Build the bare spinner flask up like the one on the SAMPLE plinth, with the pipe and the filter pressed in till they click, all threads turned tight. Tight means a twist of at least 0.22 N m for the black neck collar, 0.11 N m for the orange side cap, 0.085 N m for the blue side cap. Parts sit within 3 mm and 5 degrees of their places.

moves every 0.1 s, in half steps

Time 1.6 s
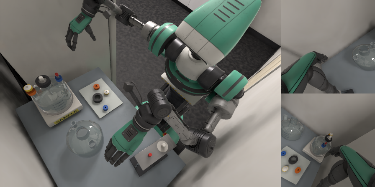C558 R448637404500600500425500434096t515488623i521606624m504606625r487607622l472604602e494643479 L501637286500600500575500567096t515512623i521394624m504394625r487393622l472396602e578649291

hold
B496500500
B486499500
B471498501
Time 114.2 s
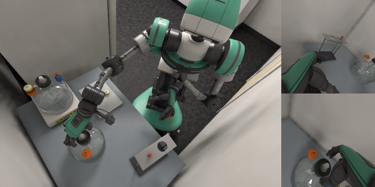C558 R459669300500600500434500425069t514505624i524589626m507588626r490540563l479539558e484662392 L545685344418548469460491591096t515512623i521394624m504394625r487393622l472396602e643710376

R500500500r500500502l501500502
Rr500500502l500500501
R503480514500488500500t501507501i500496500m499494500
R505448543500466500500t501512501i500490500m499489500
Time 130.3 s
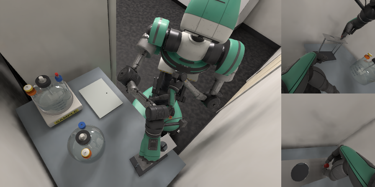C558 R531670282500600500494500400005t515531624i516559626m506543574r490540566l478539559e506664375 L545685344418548469460491591096t515512623i521394624m504394625r487393622l472396602e643710376

Rt499504500i500493500
Rt500504499i500495498
R500496500t501510496i502489495m500500497r500500498l501500498
R498482501t502517494i503483492r500500497
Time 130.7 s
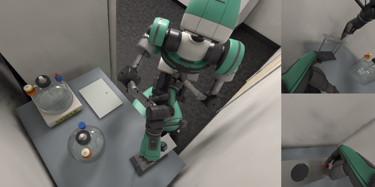C558 R531670282500600500494500400003t515532625i516557626m506543574r490540566l478539559e506664375 L545685344418548469460491591096t515512623i521394624m504394625r487393622l472396602e643710376

R500458500t502518494m500500497l501500497
R501422502m500500497r500500497
R501396502m500500497r500500497l501500498e506426481
R500382500m500500497r500500497l500500498e502406483
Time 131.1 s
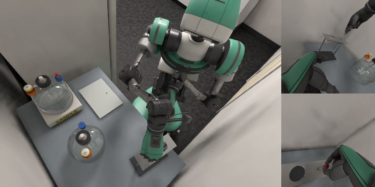C558 R531656282500600500494500400002t515533624i516556625m506543570r490540562l479539556e507655372 L545685344418548469460491591096t515512623i521394624m504394625r487393622l472396602e643710376

R500382500m500500497r500500497l500500498e503396489
R500382500e514398492
R500386500m500500497r500501497l500501498
R501416502
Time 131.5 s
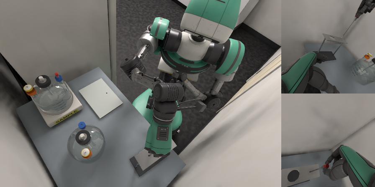C558 R531632282500600500494500400002t515533624i516556625m506544567r491540559l479540554e510635370 L545685344418548469460491591096t515512623i521394624m504394625r487393622l472396602e643709376

R494448506m500500497l500501498
R454468521500494500500m500500497r499501498
R409476538500488500500
R379492555500488500500m500501498l500501499
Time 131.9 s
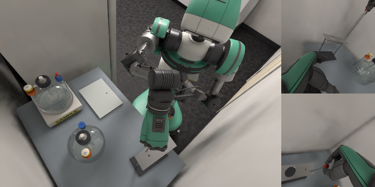C558 R523624286500600500498500400002t515533624i516556625m506544564r490541557l479541552e507630372 L545685343418548469460491591096t515512623i521394624m504394625r487393622l472396602e643709376

R373510563500490500500
R374520565500490500500r500502499
R375522564500490500500
R376522561502492499500
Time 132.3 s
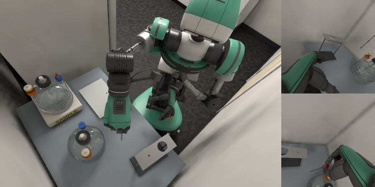C558 R497627298500600499505499400003t515533624i516556625m506545563r490542556l478542551e491638382 L545685344418548469460491591096t515512623i521394624m504394625r487393622l472396602e643709376

R374520562503492501500e443514554
R373518560503492501500e448504556
R371516557500490500500e458498548
R369514549500486500500
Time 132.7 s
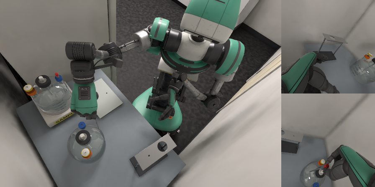C558 R471631311500600500511500401003t515533624i516556625m506545563r490543556l478542551e481640392 L545685344418548469460491591096t515512623i521394624m504394625r487393622l472396602e643710376

R378514539500482500500
R422510524
R471504509501494502500
R500498500
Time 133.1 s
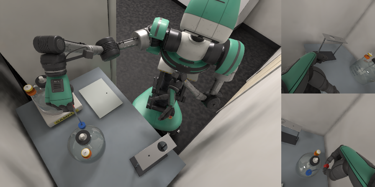C558 R453633316501600500520500402003t515533624i516556625m506545563r490543556l478542551e479637395 L545685344418548469460491591096t515512623i521394624m504394625r487393622l472396602e643710376

hold
hold
hold
R497508499
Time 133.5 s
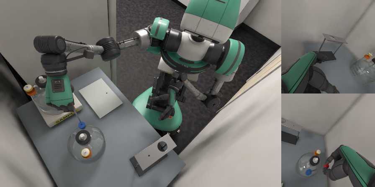C558 R454633316500600500520500402003t515533624i516556625m506545563r490543556l478542551e479636395 L545685344418548469460491591096t515512623i521394624m504394625r487393622l472396602e643710376

R496518497
R498526496
R500526500
R501528502t503518494
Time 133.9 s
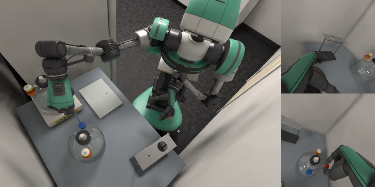C558 R454638316500600500520500402003t515533624i516556625m506545563r490543556l478542551e478640396 L545685344418548469460491591096t515512623i521394624m504394625r487393622l472396602e643710376

R501532502
R502556499
R503580501
R503594501
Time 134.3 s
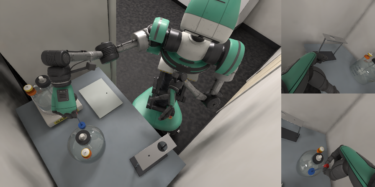C558 R454649316499600500520500402003t515533624i516556625m506545563r490543556l478542551e476648400 L545685344418548469460491591096t515512623i521394624m504394625r487393622l472396602e643710376

R503596501499500498500
R505594502
R505590502
R503568501
